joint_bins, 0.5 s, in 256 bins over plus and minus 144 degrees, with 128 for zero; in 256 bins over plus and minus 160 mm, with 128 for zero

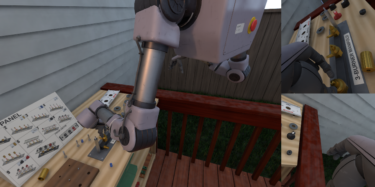R joints -13 21 129 14 -78 13, 399 -330 286, 0 0 -100, 100 0 0, 96, tips 15 -12 123, 26 105 124, 5 106 125, -16 106 122, -40 102 103. L joints -12 21 95 47 -56 -48, 375 323 83, 0 0 -100, -76 64 0, 8, tips 14 -30 124, 22 -61 125, 5 -45 63, -12 -43 56, -28 -40 51. Torso joints 692. Base. Camera -257 527 686, 69 -53 -49, -63 -77 -4

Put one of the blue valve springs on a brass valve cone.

128 128 128 128 128 128 255 128 128 128 128 128 128 128 128 128 128 128 128 128 128 128 125 132 139 127 124 137 44 128 130 128 128 124 128 128 129 135 128 130 134 128 129 134 128 128 128 128
